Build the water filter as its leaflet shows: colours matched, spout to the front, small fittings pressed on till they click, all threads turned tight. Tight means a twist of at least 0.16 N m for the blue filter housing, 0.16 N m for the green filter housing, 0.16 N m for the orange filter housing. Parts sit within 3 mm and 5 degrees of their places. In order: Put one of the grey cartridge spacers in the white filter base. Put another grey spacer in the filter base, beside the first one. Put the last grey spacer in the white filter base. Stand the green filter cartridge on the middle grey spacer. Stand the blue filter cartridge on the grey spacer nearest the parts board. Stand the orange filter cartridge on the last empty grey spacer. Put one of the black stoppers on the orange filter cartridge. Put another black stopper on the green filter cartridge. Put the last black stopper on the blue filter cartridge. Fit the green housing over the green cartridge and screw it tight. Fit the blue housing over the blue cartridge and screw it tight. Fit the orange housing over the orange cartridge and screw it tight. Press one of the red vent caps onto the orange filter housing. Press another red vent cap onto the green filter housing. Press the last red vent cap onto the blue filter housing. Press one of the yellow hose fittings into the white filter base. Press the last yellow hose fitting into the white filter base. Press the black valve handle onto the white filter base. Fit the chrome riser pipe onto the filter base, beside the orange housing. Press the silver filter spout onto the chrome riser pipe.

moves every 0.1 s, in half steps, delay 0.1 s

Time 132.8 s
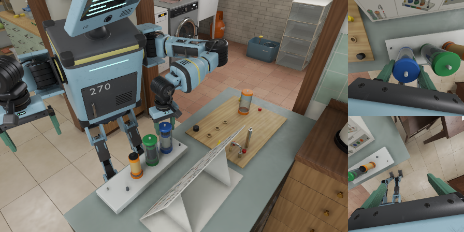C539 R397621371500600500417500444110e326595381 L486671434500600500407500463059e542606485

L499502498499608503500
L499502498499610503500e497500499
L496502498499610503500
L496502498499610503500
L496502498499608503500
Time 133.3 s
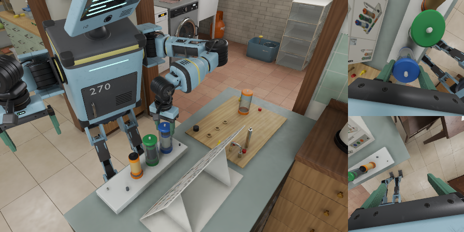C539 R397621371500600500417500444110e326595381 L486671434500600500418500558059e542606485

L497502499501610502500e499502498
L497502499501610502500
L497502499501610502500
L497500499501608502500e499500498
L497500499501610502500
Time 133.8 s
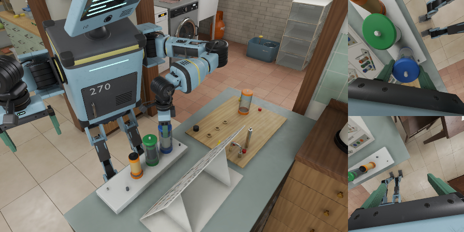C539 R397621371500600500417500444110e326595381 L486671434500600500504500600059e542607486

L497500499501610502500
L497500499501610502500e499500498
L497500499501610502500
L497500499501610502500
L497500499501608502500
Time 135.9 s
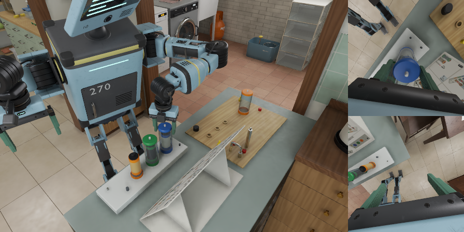C539 R397621371500600500417500444110e326595381 L485671434499600501599501484068e542608485

L500500500500394500500e499498498
L500500500502394499500
L500500500502394499500
L500500500500394500500e500496500
L500500500500394500500
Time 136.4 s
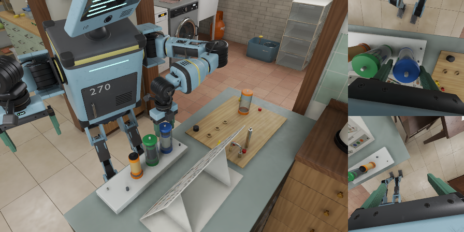C539 R397621371500600500417500444110e326595381 L485671434499600501568500573068e543608485

L500500500502394499500
L500500500502394499500
L500500500500394500500e497496499
L500500500500394500500
L500500500500392500500
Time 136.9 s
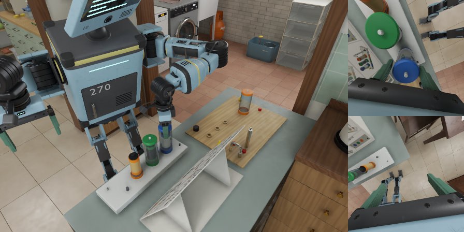C539 R397621371500600500417500444110e326595381 L485671434499600500477499597068e543607485

L500502500502392499500e498498497
L500500500502394499500
L500500500500394500500
L500502500500394500500e500498500
L500500500500394500500
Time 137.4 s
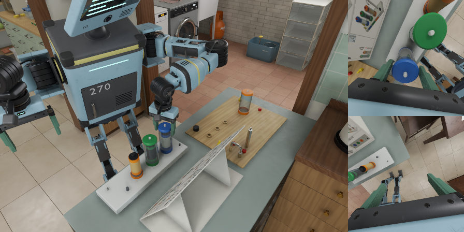C539 R397621371500600500417500444110e326595381 L485671433500600500406499535068e542607485

L500498500500394500500
L500500500500394500500e500496500
L500500500502394499500
L500500500502394499500
L500500500500394500500e501496502
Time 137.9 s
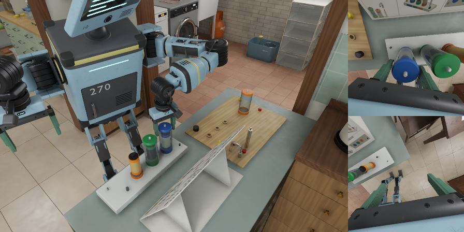C539 R397621371500600500417500444110e326595381 L485671434500600500419500441068e542606485

L500500500500408500482
L500500500500480500500
L500500500498560501500
L499500498498600501500
L499500498498608501500e500498500
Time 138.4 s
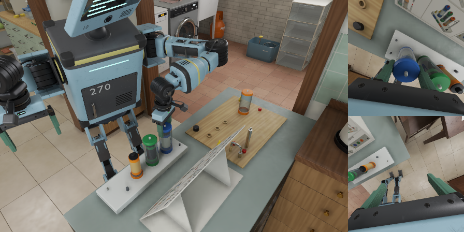C539 R397621371500600500417500444110e326595381 L485671434500600501446501416059e542606485

L499500498499608503500
L498500497499606503500
L498500497499606503500e501502502
L498500497499606503500
L498500497499606503500
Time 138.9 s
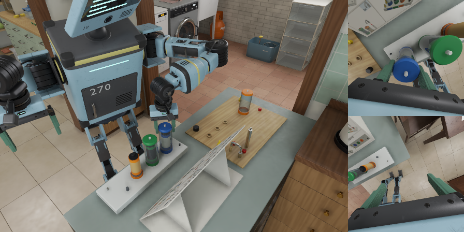C539 R397621371500600500417500444110e326595381 L486671434501600500400501499059e542606485

L496500498499608503500e501502502
L496500498501606504500
L496500498502606503500
L496500498502608503500e500502500
L496500498502608503500
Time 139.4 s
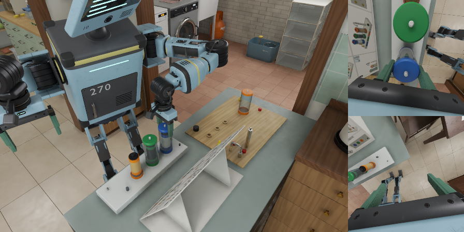C539 R397621371500600500417500444110e326595381 L486671434501600500443501582059e543607485

L496500498502606503500
L494500499502606503500e499502498
L496500501501606502500
L496500501503606501500
L496500501503606501500
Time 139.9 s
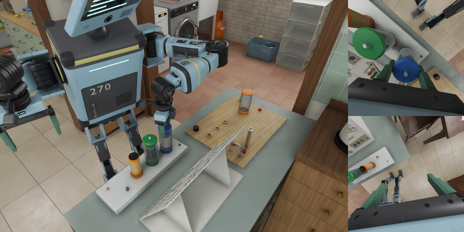C539 R398621371500600500417500444110e326595381 L486672433500600499537501593059e543607486

L496500501503606501500e497498495
L496500501503606501500
L496500501502608499500
L498500501502608499500e497498495
L498500501502606499500
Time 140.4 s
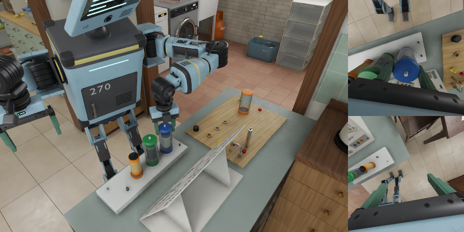C539 R397621371500600500417500444110e326595381 L486672433499600500598501520059e543608486

L498500501502606499500
L498500501500600500510
L498500501500564500509
hold
hold
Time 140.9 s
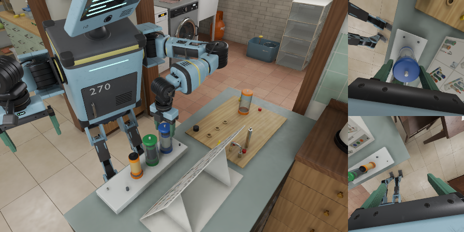C539 R397621371500600500417500444110e326595381 L485672433499600500579501439068e543609486

hold
hold
L500500500500456500500e499492498
L500500500502412499500
L500500500502396499500
L500500500500394500500e500498500
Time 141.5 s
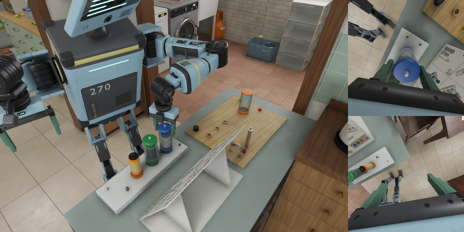C539 R397621371500600501417500444110e326595381 L485672434499600500594501465068e543608485

L500500500500394500500
L500500500500394500500
L500500500502394499500e499496498
L500500500502394499500
L500500500500394500500
